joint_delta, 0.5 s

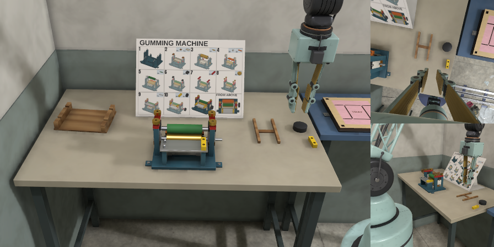R joints 83 23 124 3 33 2, 113 -583 995, 2 1 -100, -100 -5 -2, 30. Torso joints 98. Base. Camera 468 509 1627, 1 -84 -55, -100 -2 1

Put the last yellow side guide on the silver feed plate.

R569587509472400448500 B500500500
